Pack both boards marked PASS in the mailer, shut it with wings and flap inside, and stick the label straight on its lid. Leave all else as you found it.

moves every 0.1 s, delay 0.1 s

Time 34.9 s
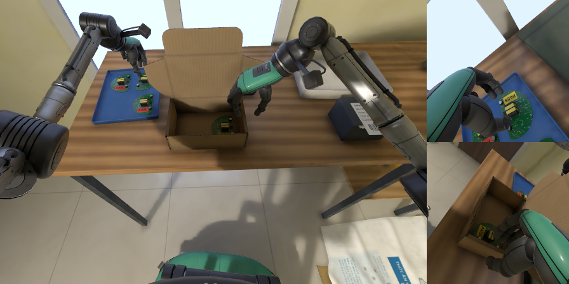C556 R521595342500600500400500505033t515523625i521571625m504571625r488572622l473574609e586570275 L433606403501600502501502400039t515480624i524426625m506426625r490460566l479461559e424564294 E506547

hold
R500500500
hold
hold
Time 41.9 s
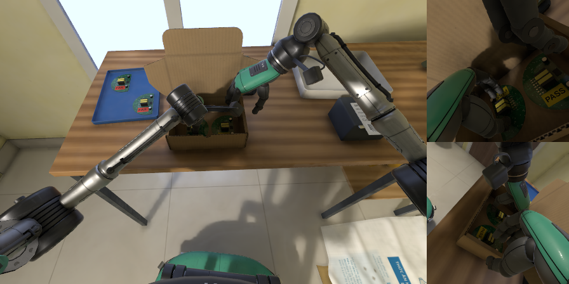C556 R520595342500600500400500497033t515523625i521571625m504571625r488572622l473574609e584569277 L485614344490599503503503400042t515482624i524425625m506425625r490460566l478461559e423590270 E506547

L501460501504500499500
L502451501506501498500
L503449501507501498500
R499502499t500503499i500499499r500498500l500498500 L503449502506500498500e506488518
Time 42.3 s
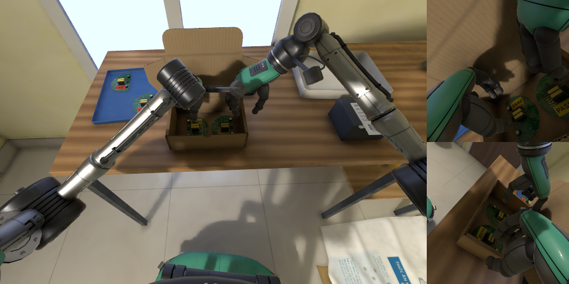C556 R520595343500600500400500497033t515523625i521571625m504571625r488572622l473574609e584569277 L485597345492599510502511401042t515482624i524425625m506425625r490460566l478461559e424588273 E506547

R497507499t501507499i500496500m500499500 L504450503506500498500e508486520
R497511499t500502500i500499500m500501500 L505450503506500498500t500495500i500505500m500505500e511486520
R499514499t500505499i500498500m500499500 L506450503506500498500e513485521
R500515500t500497500i500501500m500498500 L507450504506500498500i500505500e515482522
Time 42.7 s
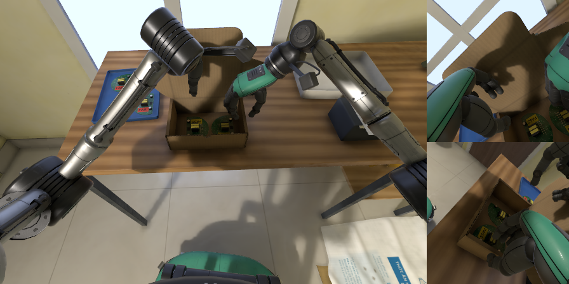C556 R519600342500600500400500497028t515527624i521569625m504572625r488570622l472572609e583571276 L488572347496598521503521402036t515478624i524428625m506428625r490460566l478461559e429581284 E506547

R500516500 L508450505506500498500i500501500m500501500e516480522
R500512500t500502501i500496500m500496500r500495500l500495500 L508453511506500498500t500494499i500503499m500503499r500500499l501500499
R500506499t500503500m500496500 L509458520505500499500t500501500i500501500m501500500r501500500l501500501
Rt500504500i500495500m500496500r500495500l500495500 L507469527504500499500t500496499i500503499m500503499r500500499l501500500
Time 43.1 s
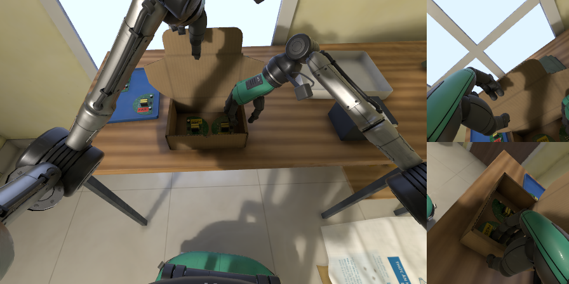C556 R519605342500600500400500497026t515527624i521567625m504568625r488568622l472570609e583572275 L491554351498596528503528404029t515475624i524431625m506430625r490460566l479461559e434574291 E506547

Rt500504500i500496500m500496500r500495500l500494500 L504484529t500501501i500499501m500500501r500500501l500500501
Ri500496500m500496500r500495500l500494500 L502495523t500496500i500501500m500501500r500500499
Rt500503500i500495500m500496500r500495500l500494500 Lt500502501i500499501m500499501r500500501
R500499500t500504500i500495500m500496500r500495500l500494500 L500500502
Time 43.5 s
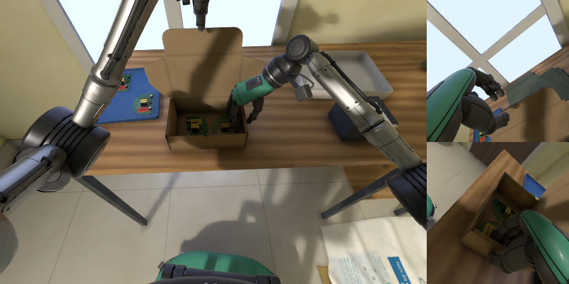C556 R519605342500600500400500497016t515532624i521562625m504563625r488561622l472562610e583572275 L493548362498595530504530405027t515473624i524431625m506431625r490460566l479461560e439567296 E506547

Rt500504500i500495500m500496500r500495500l500494500 Li500499500
Rt500504500i500495500m500496500r500495500l500494500 Lt500501500
Rt500499500i500495500m500495500r500495500l500495500
Ri500500499m500495500r500499500l501499500 L500502500t500496500i500503500m500503500
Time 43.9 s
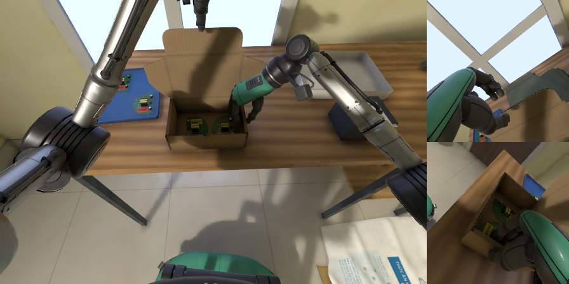C556 R519605342500600500400500497008t515534625i521557626m504558625r487556622l472556610e583572275 L493548362499595531504531405030t515476625i524431625m506431625r490460566l478461560e439567296 E506547

Ri500501499m500495500 L501510500t500494500i500505500m500505500
Rm500495500 L502518500t500494500i500505500m500505500
Rt500506499i500497500m500500499r500498499l500499499 L501521500t500495500i500505500m500506500
Rt501512497i500494499m500499498 L500519500t500495500i500505500m500505500
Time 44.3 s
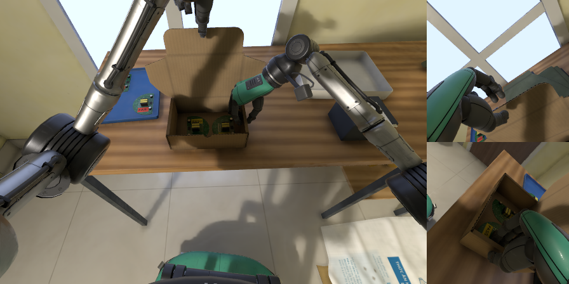C556 R519605342500600500400500497009t515532625i521557625m504554626r487556622l473555610e583572275 L493553362499595531504531405020t515470625i524436625m506435626r490460566l478461560e438570294 E506547

Rt501517495i499491498m500498498 L500511500t500495500i500505500m500506500
Rm500496498r500498499 Lt500495500i500505500m500506500
Rm500495498 L500500500t500495500i500505500m500506500
Lt500495500i500506500m500506500
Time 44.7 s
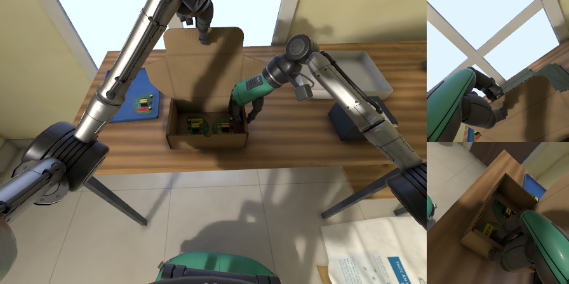C556 R519605342500600500400500497005t515534624i520554625m504555625r487555622l473554609e583572275 L493557362499595531504531405006t515464625i524442626m506443626r490460566l478461560e437572292 E506547

L500500499501500500500t500495500i500506500m500506500
L500501494508500500500t500494500i500506500m500501500
L500502489515500501500t500490496i499504498m499505497r500500499l500500499
L500504486518500501500t502481491i498508495m499509494r500500497l501500497e478514484
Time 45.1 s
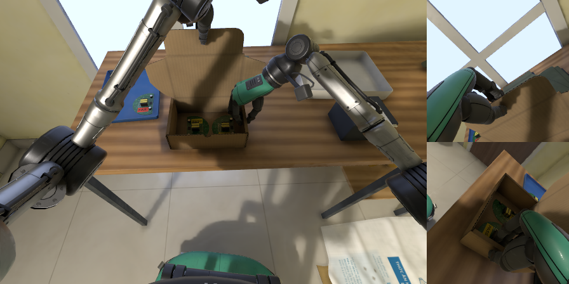C556 R519605342500600500400500497005t515534624i520554625m504555625r487555621l473554609e583572275 L493557361499592538504538408001t515461626i525446627m507446627r490460566l478461560e435574291 E506547

L500506487519500501500t503474487i496512493m499513492
L500507487519500501500t503476489r500500497
L500508488519500500500i497513495m498514493r500500497l501500497
L500510489519500500500
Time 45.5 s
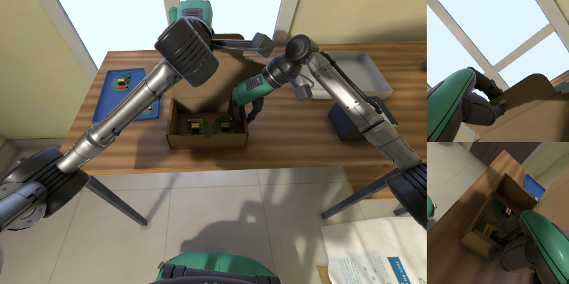C556 R519605342500600500400500497005t515534624i520554625m504555625r487555621l472554609e583572275 L493559356498578563503563422000t515458623i523446625m508446625r490460563l479461557e427580284 E506547

L500513490519500501500r500500497
L499516492518500501500m501515492r500500497l500500498e482507482
L499519494518499501500e483505484
L499522497518499502500t503480491i496515494r500499497l500499498
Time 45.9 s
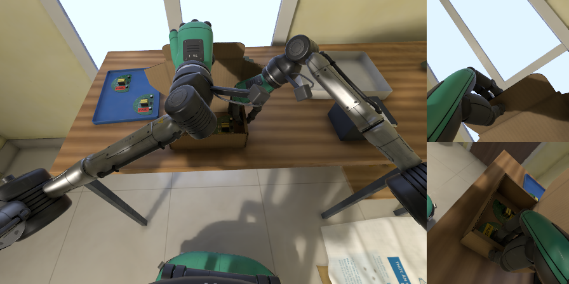C556 R519605343500600500400500497005t515534624i520554625m504555625r487555621l472554609e583572276 L494561352498557582502582443000t515457623i524445626m501445626r490460559l479461554e419584276 E506547

L499523499518499502500t503479490i497513494m504514492
L498524500518500501500
L498523502518500501500m504514493r499499499l500499499
Ri500492497m501496498 L499522504518499501500
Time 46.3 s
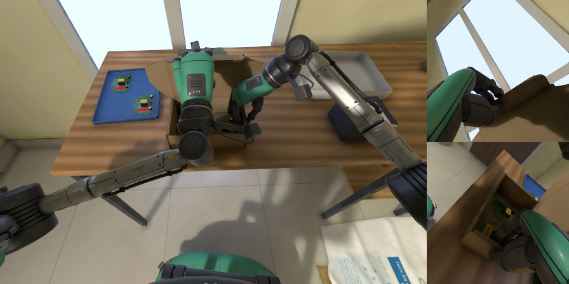C556 R519605343500600500400500497005t515534624i520554625m504555625r487555621l472554609e583572275 L494567350497531595501595469000t515457623i524445625m502445625r490459557l479460552e414586271 E506547

L499522505517499500500
L499520506515500500500i497513495r500499499l500499499
L499518508512500501500
L499516509507500501500
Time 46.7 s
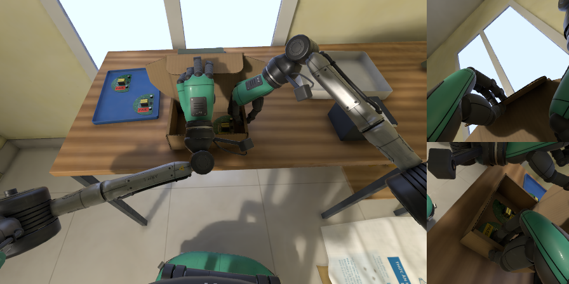C556 R519605343500600500400500497005t515534624i521554625m504555625r487555621l472554609e583572275 L494573352497506600500600494000t516458624i525445625m504444626r490458556l478458551e416587270 E506547

L500512508502500500500t502482492i497509497m501511495r500499500
L500502501493500500500t500494498i498503499m501504499r499500500
L500492494483500499500t500501500i500500499m500501500r500501500e489498495
L500482492479500499500t500501500i500500499m499500499r500501500
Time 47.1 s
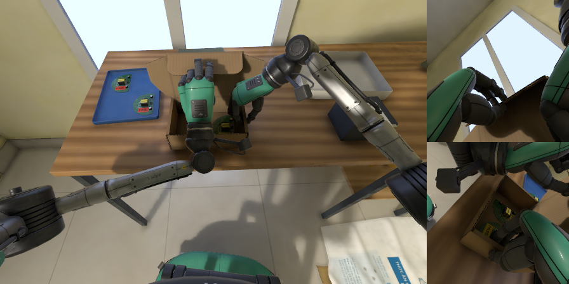C556 R519605342500600500400500497005t515534624i521554625m504555625r487555621l472554609e583572275 L494574353496506600500600494001t516459624i525443626m504443626r490458556l478458551e417587270 E506547

Rt501511497i500494498m500497499r500499500 L500476495479500499500t500502499i500499499m499499499
Rt500504499i500498499m500499500 L500475501480500499500t500502500i500498500m499498500
Rt500499500i500501500m500501500r500501500l500501500 L500477504481500499500t500506500i500495500m500494500r500500502l500501501
Rt500499500i500501500m500501500l500502500 L500480499481500500500t500512501i499490500m501489500r500501504l500502504e506496510
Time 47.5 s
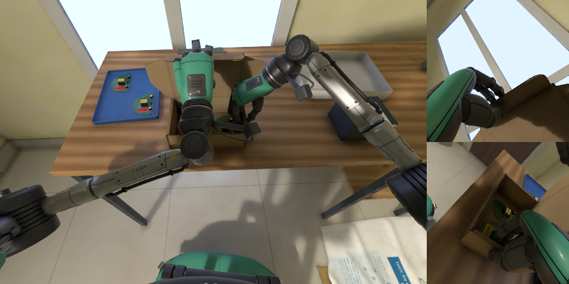C556 R519605342500600500400500497006t515534625i521555625m504555625r487555622l472554609e583572275 L494565352496536593502593464005t516461623i525442625m503441626r490459556l478458551e415586270 E506547

Rt500498500i500502500m500502500r500502500l500503500 L500482492481500500500t500517500i499486500m502485499r500499505l501503504e508496511
Rt500498500i500502500m500503500r500503500l500503500 L501476482481500499500t499515500i499488500m502489499r500501506l501501505e515498513
Rt500495500i500507500m500507500r500508500l500507500 L501471475483500499500m502494500e521499515
Rt500492500i500512500m500511500r501508499l499512500 L501480481489501500500r500502503l500500503
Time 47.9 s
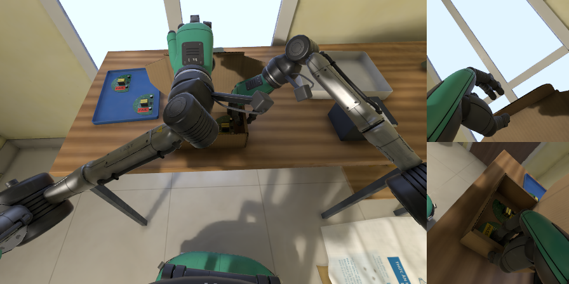C556 R519605342500600500400500497013t515530625i521558625m504559625r487559622l473559609e583572275 L494555344497563578503578437038t515479624i524427625m505426625r490460563l479460557e422585276 E506547

Rt500495500i500510500r500509500l499511500 Lr500500502l500501502
Rr500507500l500508500 L500499500r500500502l500500502
hold
Rr500502500
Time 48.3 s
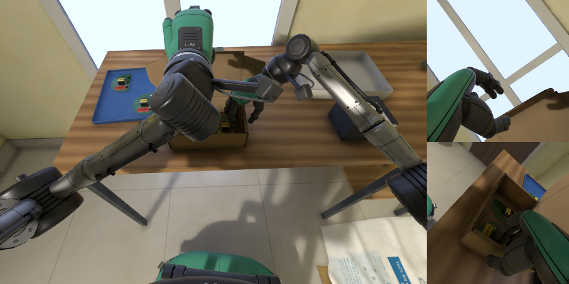C556 R519605342500600500400500497028t515525625i521568625m504568625r487568621l472570609e583572275 L494553342498566575502575434040t515481624i524426625m506426626r490460565l478461559e423585277 E506547

Lt500503501i499495501m500498500r500500501
Lt500513502i499486502m500490501r500502511l501502505
Lt500522501i498475500m499480501r498488541l501500526
Lt501525499i498476498m498478501r496461554l497477546
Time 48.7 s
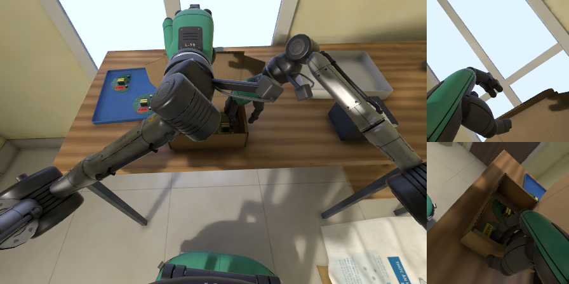C556 R519605342500600500400500497028t515525625i521568626m504568625r487569621l473571609e583572275 L494553343497566575502576434056t514489625i523416627m506420626r490462573l479462562e423585277 E506547

Lt501520497i498485498m498478499r497435541l492442539
Li499492498r499451517l492437517
Lr501474501l496461499
Lr501487498l500486495
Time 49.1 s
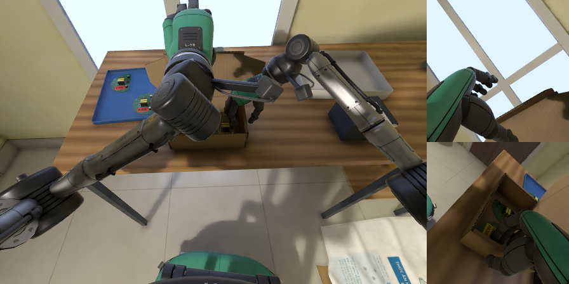C556 R519605342500600500400500497028t515525625i521568626m504568625r487569621l473571609e583572275 L494553343497566575502576434096t515512623i521396625m504395626r487403623l472404607e423585277 E506547

Ll501494497
R500494500499501500500t500501500i500499500m500499500r500499500l500499500 L499499499499500499500t500491501i500503500m500503499r500502499l501503501
R502477501497507503500 L498498498497502496500t500485501i500508500m500509499r500511500l500509504
R505462502495513505500 L496498499494503493500t500484501i500509500m500512500r500511500l500507503
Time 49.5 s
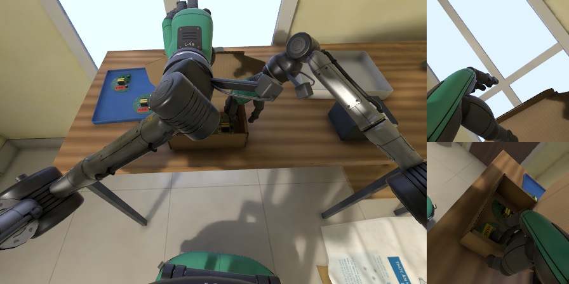C556 R519602342499600499400499499027t515526625i521568625m504568625r487569621l473570609e583572275 L494553342499566575503575434095t515508624i521400626m504396625r488398622l472400604e423585277 E506547

R509458502494515506500 L493499500493504492500t499486500i500507499m500513500r500511500l500505502
R511460503493515506500 L490501502494504492500t499486500i500508499m500513500r500511500l500506502
R515465505493516506500 L487504505494504492500t500486500i500510500m500512500r500511500l500511502
R517469507493516506500 L485506508493504492500t500487500i500511500m500512500r500511500l500516502
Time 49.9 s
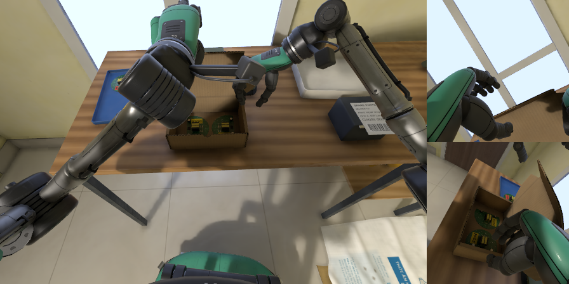C556 R523585343489599491403491521026t515526625i521567625m504567625r487568621l473570609e587569275 L491554343511573568507567426062t515489624i521412625m504412625r488413622l472409608e421586275 E506547

R520474508493515506500 L483507509493504492500t500490500i500512500m500512500r500512500l500513500
R521478510493515506500 L480508510494504492500t500491500i500512500m500512500r500512500l500511500e477497486
R519483512493515506500 L478509511494504492500t500497500i500512500m500511500r500511500l500504500
R517487513493515505500 L477509511494504492500t500499500i500506500m500505500r500506500l500505500
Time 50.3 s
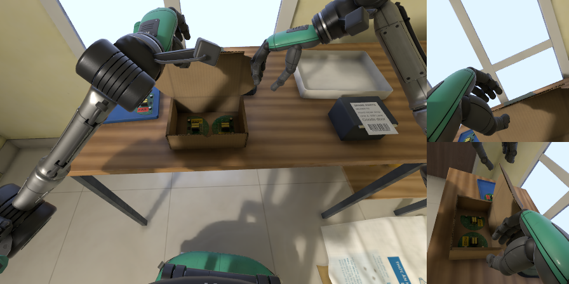C556 R531574347477596485412486545026t515526625i521567625m504567625r487568621l473570609e591567275 L483557347524577559510558419034t515476624i521426626m504427625r488427622l472426609e413585269 E506547

R514490514493515505500 L477510511493504492500m500501500r500503500
R510493514493515505500 L476510511493504493500t501493499i500504499m500501500
R507495514492515506500 L476510511494504493500t500498500i500502500m500502500
R505497513492515506500 L476509511494504492500t500495499i500504499
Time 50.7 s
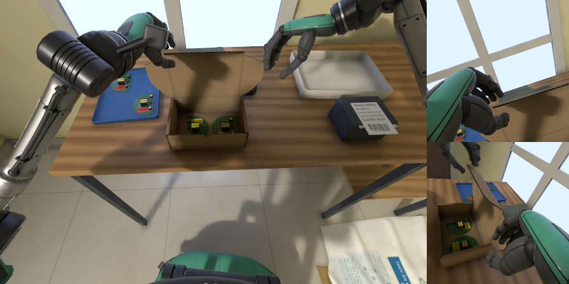C556 R536570354463591480427485567026t515526625i521567625m504567625r487568621l473570609e592565275 L473562352538579548511547413025t515472624i521433625m504432625r488432622l472430609e402583261 E506547

R504498512493515505500 L477509511494503492500t500502500i500499500m500501500e483491488
R502499512493514505500 L477508510494503492500i500499500e484490490
R501499511493514505500 L478508509493504492500t500502501e487492491
R500500510492515505500 L479508509493504492500e489492493
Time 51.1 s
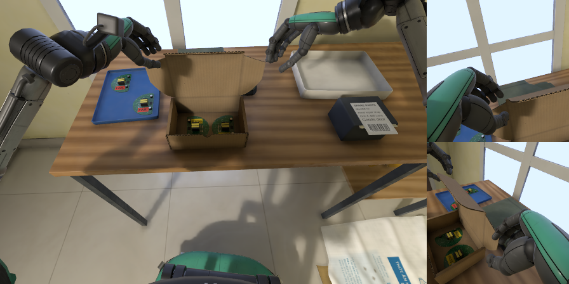C556 R537569358453586479442488581026t515526625i521567625m504567625r487568621l473570609e592565275 L464566355549578539511539408026t515473624i521433625m504433625r488432622l472430609e397580257 E506547

R500501509492515506500 L480507509494504492500e490492494
R500502509493515506500 L480508509494504492500e492493496
R500503508493515505500 L480508509493504492500
R500503507493514505500 L482507509494504493500
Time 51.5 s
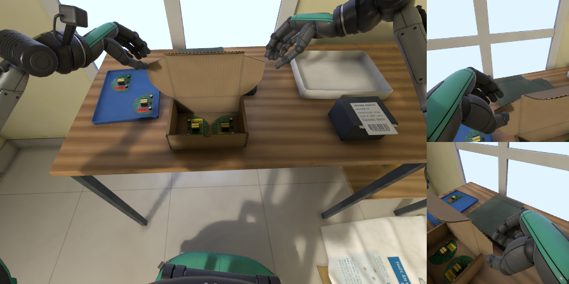C556 R537569363440578482466495594026t515526625i521567625m504567625r487568621l473570609e592567273 L455570359562574526509526404026t515474625i521433625m504433625r488432622l472430609e392576254 E506547

R500502505494512504500 L486506507495503494500
R500502503495509503500 L489504505496502495500
R500501501e503499498
hold
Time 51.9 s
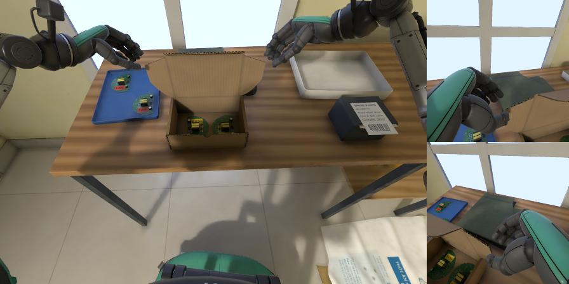C556 R536570365434573485478501598026t515526625i521567625m504567625r487568621l473570609e592568272 L450572362568571520507520402026t515474625i521433625m504433625r488432622l472430609e391575255 E506547

L500500500
R500500500
R499501500500503500500t500505500i500496500m500496500r500497500l500496500 L502501500498500500500t500495500i500503500m500504500r500505500l500504500
R494505499500509500500t500506500i500495500m500495500r500496500l500495500 L506504500493500500500t500494500i500504500m500505500r500506500l500505500
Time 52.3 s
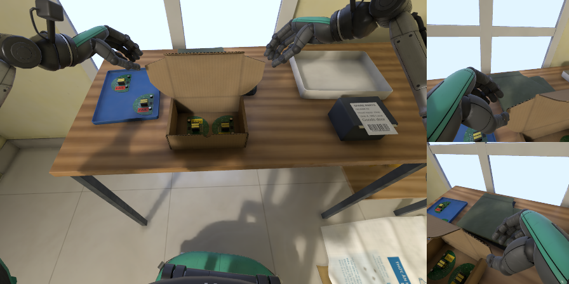C556 R536570365434573485479501598026t515526625i521567625m504567625r487568621l473570609e593568272 L450572362567571520507520402026t515474625i521433625m504433625r488432622l472430609e391575255 E506547

R490508499500514500500t500506500i500494500m500495500r500495500l500495500 L509507501489500500500i500504500m500505500r500506500l500505500
R488509499500516500500t500503499i500498500m500499500r500495500l500496500 L510508502487500500500t500496500i500504500m500504500l501504500
R487509498501514500500t500501500i500499500m500499500r500495500l500495500 L512509501488500499500t500497499i500501500m500501500r500504500l501505500
R485511498t500505500i500494500m500495500r500496500 L514511500t499500500r500502500l500503500
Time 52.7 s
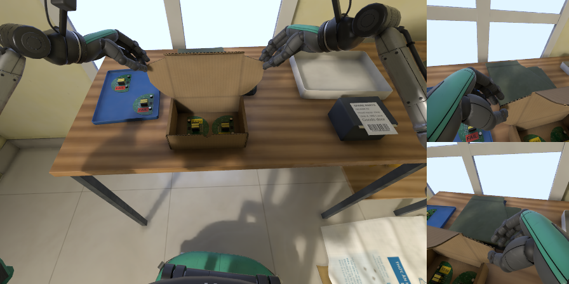C556 R532574365432573499499501600014t515533624i521562626m504562625r487562621l473564609e594572268 L454575362568573508507504400014t515467625i521438625m504439625r488438622l472436609e392574260 E506547

R485511499500502500500t500504500i500494500r500495500l500495500 L514511500498500500500t500496500i500505500m500505500r500506500l500505500
R491506500t500505500i500494500m500495500r500495500l500495500 L508506500i500504500m500505500r500506500l500505500
R497502500t500505500i500494500m500494500r500495500l500495500 Lt500495500i500505500m500505500r500506500l500505500
Rt500505500i500494500m500495500r500495500l500495500 Lt500495500i500505500m500505500r500506499l500505500
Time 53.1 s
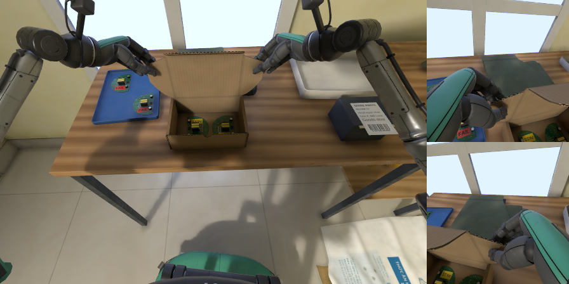C556 R527577365432573502503500600005t515537625i521556626m504557626r487556621l473558609e592575267 L459579362568573505507500400007t515464624i521441625m504443625r488445622l472442609e395575263 E506547

Rt500499500m500494500r500495500l500496500 Lt500495500i500505500m500505500l500504500
Rt500506498i500497498m500500499r500499500l500495500 Lt500500499i500505500m500505500r500501499
Rt501512495i499495497m500500498r501498499 Lt500497499i500502500m500501500r500501499l500503500
R500500499500501500500t501518493i499494497m500500498 L501500500500499500500t501491497i500503499m500501499r500502499l500503500
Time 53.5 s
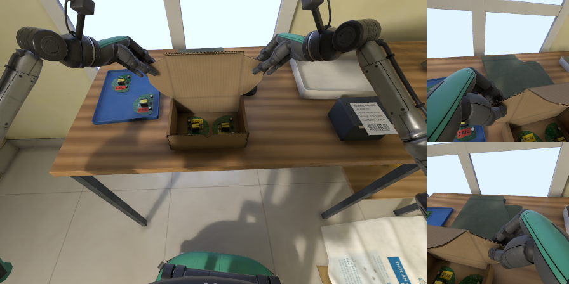C556 R527577365432573502503500600000t515537625i521552626m504553626r487553622l472552609e592575267 L459579362568573505507500400001t515463625i521446626m504447626r487447622l472447609e395575263 E506547

R501499497500507500500t501515494m500498498 L501500497500493500500t501485495i499505497m500502498
R501499494500514500500t501514495i499492497m500497499 L501500493500485500500t501483495i499506497m500503498
R500499493500518500500 L501500492500481500500t501485495r501503499
R499499492500519500500 L501500492500481500500m501504498
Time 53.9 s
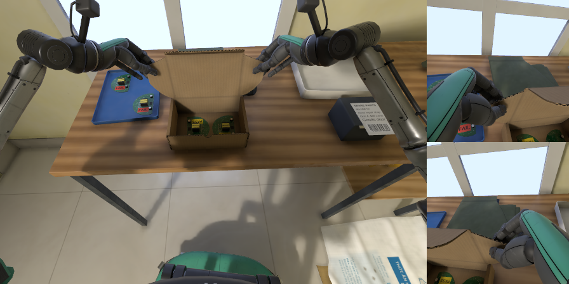C556 R527577364433573511517500599000t515540624i521553626m504554625r488554622l473550609e593576265 L459579360567573515522500402000t515460624i520446625m504446625r487447622l472449609e394576260 E506547

R498500493500519500500 L502501492500481500500
R497500493500519500500 L502501492500481500500
R496500492500519500500 L503501492499481500500
R496500492500518500500 L504501493499481500500
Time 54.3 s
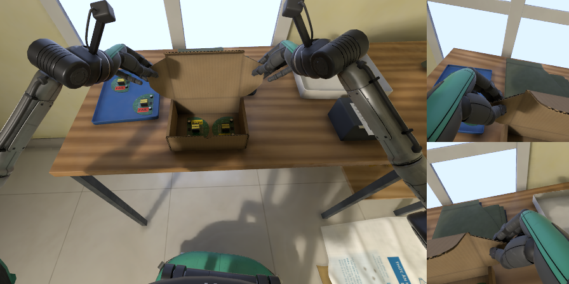C556 R527577361439573530544500590000t515539624i520552625m504554625r487556623l473550609e591581261 L460579358560573533548501412000t515460625i520447625m505446626r487445622l472449609e397581257 E506547

R495500492499518500500t502514495i500494497r501494497 L505501493499481500500
R493500492499519500500 L506501492500481499500
R491500492500519500500 L508501492500481499500t501486495i500505498r501506497
R489500491500518500500e479504508 L511501491499481500500
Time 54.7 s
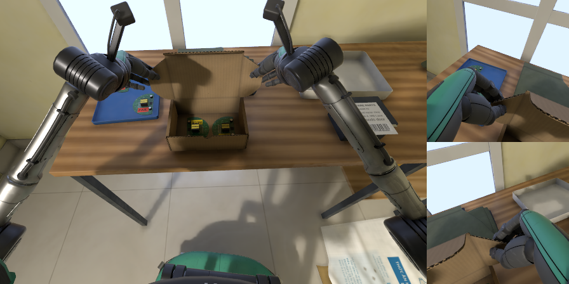C556 R525577358449573546567500574000t514539624i521552625m504554625r488556622l473550609e584585261 L461579355548573549571501430000t515460625i520447625m505446626r487445622l472449609e404586259 E506547

R486501490499518500500t503513495i500494498r500496498e477503510 L515502491499481500500
R483501490500518500500 L518502491501482499500r500504498
R481502490503514501500t502512496i499491497r500498499 L519503491503487499500
R482504489505508502500 L517506490506493498500i500509497r500501500
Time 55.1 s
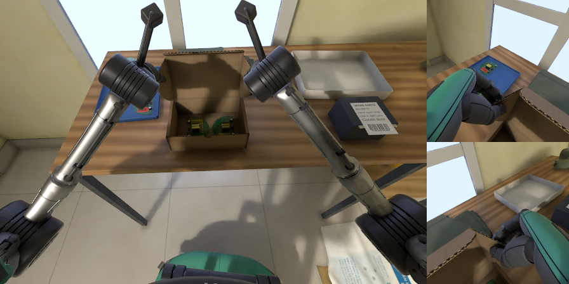C556 R521577355463572559585500553000t516541624i521555626m504554625r488553620l473550609e574587264 L466578351533572561588501452000t516459624i521444626m505446625r488449620l472449609e416590264 E506547

R487508486509503502500i499490496r500501501 L513510486510495497500
R491512482513500503500 L508514482513495497500t498489496i500509497r500499501e493507477
R494516480515499504500 L506518482515494497500e491506474
R496519481516498505500t499510496 L505520483515493496500e493506474
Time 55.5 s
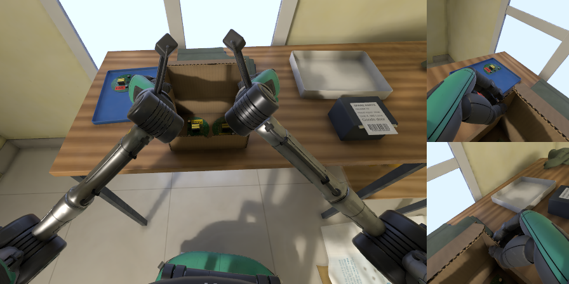C556 R518581348464557574588494547000t517541624i521558627m504553625r488553621l473550609e575592256 L470582345528555579593505463000t517459624i522443626m505447625r488449621l472449609e416594256 E506547

R497521483516497505500 L503522484515493496500
R498522485515497504500t498508497i500490497m500498499r500499500 L501523487515493496500
R499521488512497504500t500503499i500496499m500499500 L500522490513494496500i498510496
R499519491510497503500t501500500i500501500m500501500r500501500e514500484 L500520493510495497500
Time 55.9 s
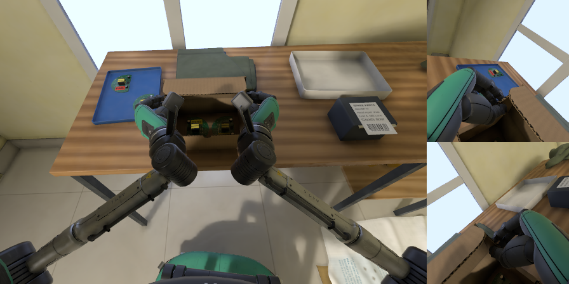C556 R518586342460538584588489546000t516541624i521557626m504554625r488553621l473550609e581595246 L469588339521536591597506475000t516459624i522445626m505446625r488449621l472449609e415596248 E506547

R499513495t501499500i499502500r500502500l500502500 L500514497506497499500
R499506500501499500500t500499500i499502500m500501500r500503500l500503500
R499502501500499500500t500498500i500502500m500502500r500503500l500503500
Rt500495500i500505500m500505500r500506500l500506500
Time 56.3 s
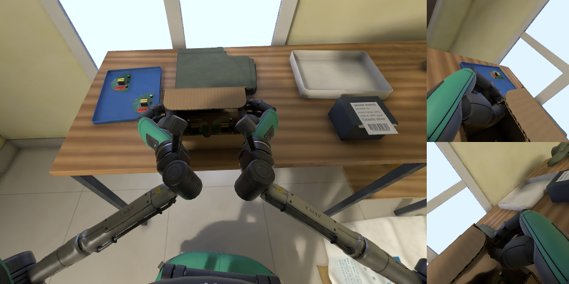C556 R518590340458530586588488547004t517539624i521560627m504556625r488555621l473553609e585595241 L469591337518527594598506479000t516459624i520446625m505446625r488448621l472449609e415597244 E506547

Rt499493500i500507499m500509499r500508500l499511500 Lt498487495i500507498r500502499
Rt498493500i500503499m500506500l498510500
Ri500500499l500507500
R500501501l501504500
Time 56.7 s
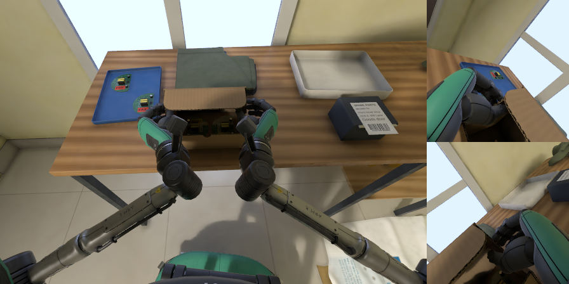C556 R518590340458530585587488548018t516532624i521565626m504564625r488563621l471563609e585594241 L469591337518528594598506479000t516459624i521446625m505446625r487449621l472449609e416597244 E506547

Rl501502500
R500500501i500499500
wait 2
R502499494500492500500t500497500i500502500m500502500r500503500l500503500
R503498487500485500500t500496500i500504500m500504500r500504500l500504500
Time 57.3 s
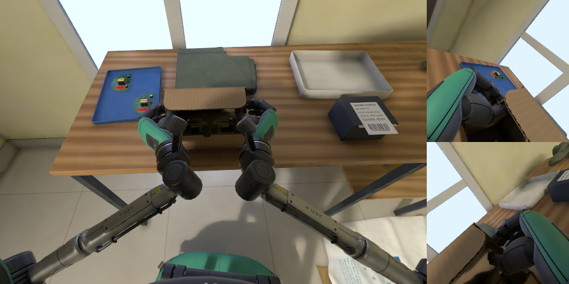C556 R518590339454531583585488551019t515530624i521564626m504564625r488564621l473566609e588593240 L469591337518528594598506479000t516460624i521446625m505446625r487449621l472449609e416597244 E506547

R505498479500482500500 L501503501
R508494475500482499500
R515478484499485494500e543464493
R519462497499489488500e538459507
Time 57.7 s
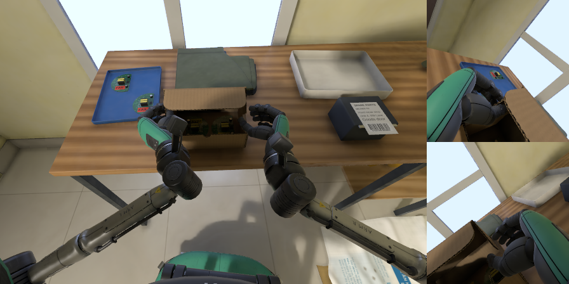C556 R520588330437532571571487569026t515527624i521567626m504567625r488567621l473570609e601586234 L469591337518528594598506479000t516459624i521446625m505446625r487449621l472449609e416597244 E506547

R513454505500491485500e527464517
R501455508500492484500t500497500i500503500m500503500r500503500l500503500e514474523
R482466507499493484500t500491500i500508500m500508500r500509500l500509500e494493533
R464477505499494484500t500488500i500511500m500511500r500512500l500510500e477508541
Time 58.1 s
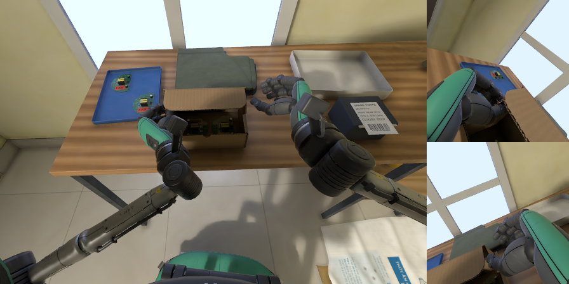C556 R523570332437547562557472578029t515526624i521569626m504569625r488569621l473571609e613572240 L469591337518528594598506479000t516459624i521446625m505446625r487449621l472449609e415597244 E506547

R453490500499495484500i500509500l500508500e464516544
R449498496500495484500l500505500e459515542
R451502494500495483500e457511539
R457502494500496484500l500501500e460505533
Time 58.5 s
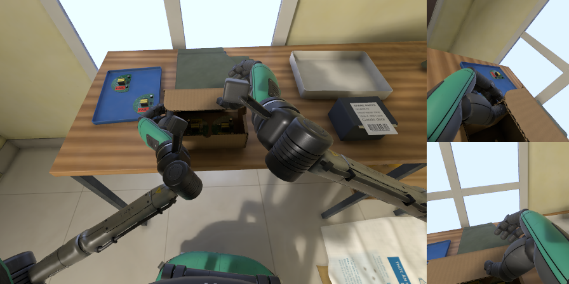C556 R501567330447563557540460582049t515515624i521579626m504579625r488580621l473582609e594577262 L469591337518528594598506479000t516459624i521446625m505446625r487449621l472449609e416597244 E506547

R474500496500497490500
R491500499
hold
R501500500 Lt497488495m500505497
